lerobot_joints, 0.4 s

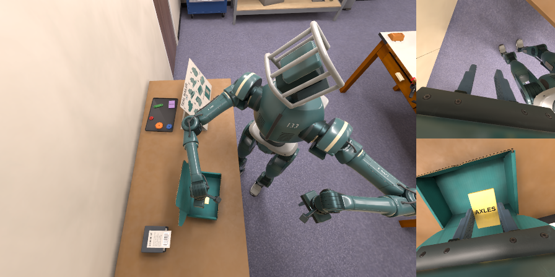R joints 79 19 -84 70 -100 89 -71, 548 -87 159, 0 0 -100, 84 54 0, 44. L joints 75 83 -66 136 -85 97 23, 302 309 256, 0 0 -100, -50 -87 0, 36. Torso joints 506. Base. Camera 638 70 1135, -34 -32 -88, -64 76 -3
{"right_j1.pos": 79.3, "right_j2.pos": 18.5, "right_j3.pos": -84.3, "right_j4.pos": 70.2, "right_j5.pos": -100.3, "right_j6.pos": 88.8, "right_j7.pos": -71.4, "right_grip.pos": 40, "left_j1.pos": 74.6, "left_j2.pos": 82.8, "left_j3.pos": -66.1, "left_j4.pos": 135.9, "left_j5.pos": -85.2, "left_j6.pos": 97.2, "left_j7.pos": 23.1, "left_grip.pos": 33, "t1.pos": 506.0, "forward.pos": 0.0, "left.pos": 0.0, "turn_left.pos": 0.0}

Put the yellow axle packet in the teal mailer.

{"right_j1.pos": 76.5, "right_j2.pos": 18.3, "right_j3.pos": -85.6, "right_j4.pos": 68.8, "right_j5.pos": -102.2, "right_j6.pos": 85.3, "right_j7.pos": -72.0, "right_grip.pos": 35, "left_j1.pos": 74.6, "left_j2.pos": 82.8, "left_j3.pos": -66.1, "left_j4.pos": 135.9, "left_j5.pos": -85.2, "left_j6.pos": 97.2, "left_j7.pos": 23.1, "left_grip.pos": 33, "t1.pos": 506.0, "forward.pos": 0.0, "left.pos": 0.1, "turn_left.pos": 0.0}
